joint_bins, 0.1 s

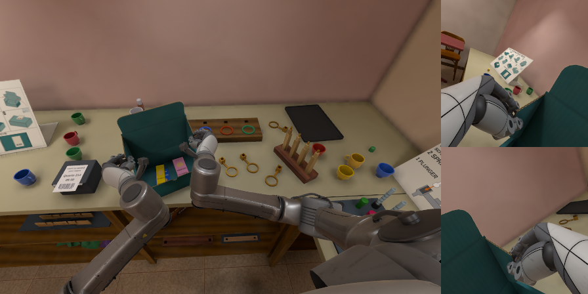R joints 23 26 -51 108 -36 -80 145, 661 -133 167, 82 35 -45, 44 -89 10, 0, tips 19 51 131, 25 67 135, 7 64 134, -11 62 132. L joints 24 19 -53 105 -41 -87 145, 646 95 167, 85 -29 -45, -37 -92 -10, 0, tips 18 -45 133, 25 -62 135, 6 -59 135, -11 -55 131. Torso joints 775. Base. Head -22 46. Camera 129 -30 675, 64 -26 -72, -37 -93 0

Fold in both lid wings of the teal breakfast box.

128 126 127 127 126 127 129 0 128 128 128 128 128 128 128 128 128 128 128 128 127 129 128 127 128 131 129 0 128 128 128 128 128 128 128 128 128 128 128 128 128 128 128 128 128 128
